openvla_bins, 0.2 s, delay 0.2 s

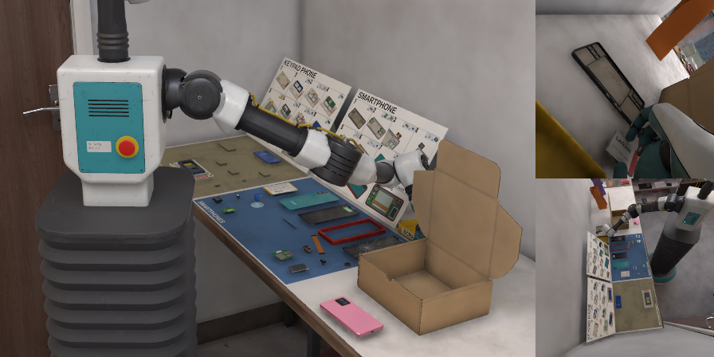R 402 187 2051, -18 95 25, 58 31 -75, 17, tips 17 24 107, 17 68 108, 6 44 65, -10 41 57, -21 40 52. Base. Camera 956, 1 -93 -38

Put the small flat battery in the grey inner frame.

127 119 131 128 120 117 6 128 128 128 128 128 128 128 128 128 128 128 128 128 128 128 128 128 128
